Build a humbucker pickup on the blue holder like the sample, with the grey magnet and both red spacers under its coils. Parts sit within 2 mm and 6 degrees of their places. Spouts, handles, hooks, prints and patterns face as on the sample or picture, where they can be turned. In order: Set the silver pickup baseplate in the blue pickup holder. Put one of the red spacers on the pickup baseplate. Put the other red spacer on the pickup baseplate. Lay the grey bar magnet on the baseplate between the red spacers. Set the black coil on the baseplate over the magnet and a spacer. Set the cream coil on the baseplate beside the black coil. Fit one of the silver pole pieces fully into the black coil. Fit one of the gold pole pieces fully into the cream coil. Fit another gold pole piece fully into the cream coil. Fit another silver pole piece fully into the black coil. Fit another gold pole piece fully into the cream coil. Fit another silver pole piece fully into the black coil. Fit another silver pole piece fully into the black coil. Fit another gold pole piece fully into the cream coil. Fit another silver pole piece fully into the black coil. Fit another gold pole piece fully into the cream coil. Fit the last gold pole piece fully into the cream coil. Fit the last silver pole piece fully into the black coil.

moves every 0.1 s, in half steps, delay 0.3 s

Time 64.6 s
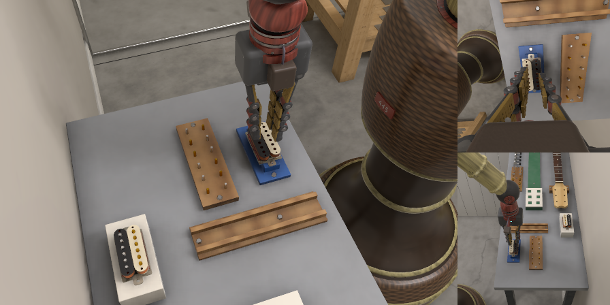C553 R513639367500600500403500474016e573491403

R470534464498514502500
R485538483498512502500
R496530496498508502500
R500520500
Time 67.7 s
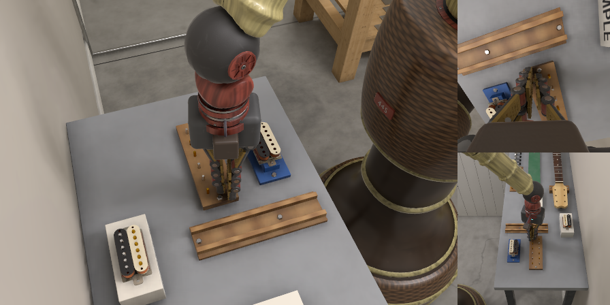C553 R499652349500600500400500495004e558505390

R523440521
R545446537
R557466548
R557488548
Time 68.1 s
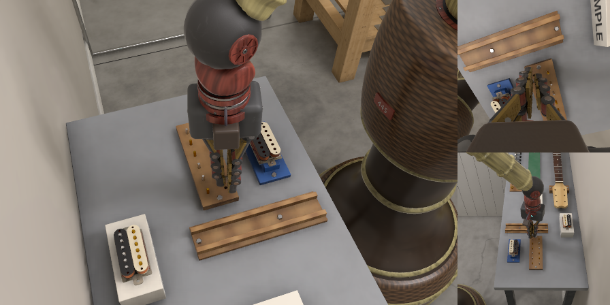C553 R499645350500600500400500495004e561501392

R547506541502500500500
R536514532
R521514519
R511512509
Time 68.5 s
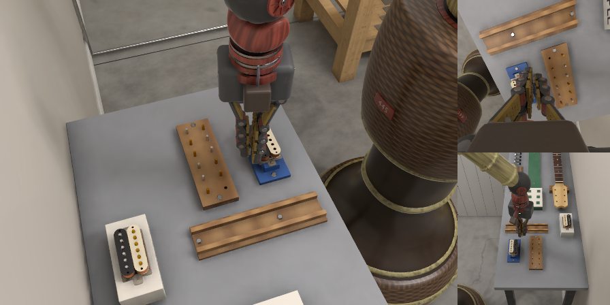C553 R509638358500600499400500495004e570493399

hold
R502500504
hold
hold
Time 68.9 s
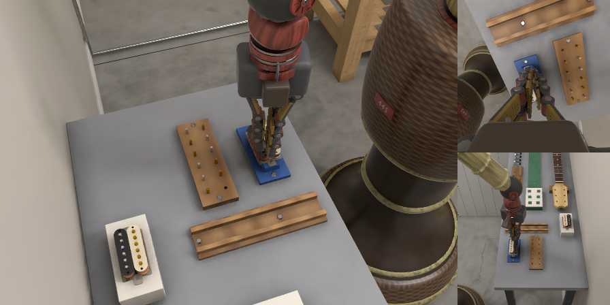C553 R514641362500600500400500495004e572492400

R502498502
R502502502
R500504500
R500504502
R500502502
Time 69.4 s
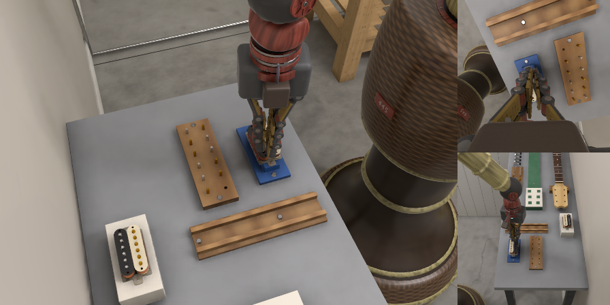C553 R514642362500600500400500495004e572493400

R502502504
R502502504
R504504504
R502506504
